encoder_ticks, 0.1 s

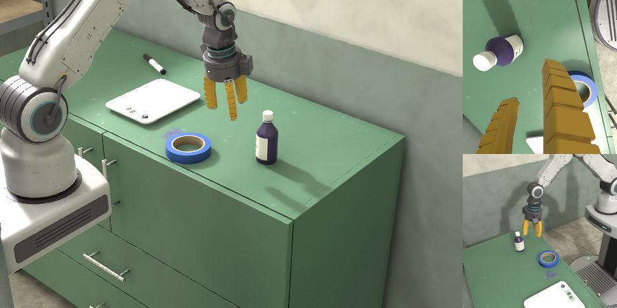R joints 7 42 94 35 91, 554 -56 146, 15 -2 -99, -98 13 -15, 59. Torso joints 525. Camera -658 -1091 985, 65 55 -52, 65 -76 0
2122,2521,3119,2451,3082,59,525

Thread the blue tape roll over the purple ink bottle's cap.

2080,2491,3266,2311,3079,55,525
